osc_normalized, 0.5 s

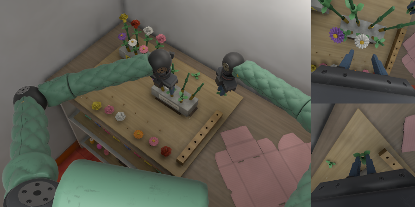R 889 -97 903, 3 6 -100, -82 -57 -6, 17. L 753 133 1002, 19 -9 -98, -36 -93 2, 54. Base. Camera 6 -60 2017, 54 17 -83, 31 -95 0

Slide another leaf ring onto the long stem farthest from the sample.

[-0.157, 0.141, 0.452, 0.174, -0.105, 0.481, 0.71, -0.593, -0.001, -0.389, 0.083, 0.161, 0.002, 0.03, 0.000, 0.000, 0.000]
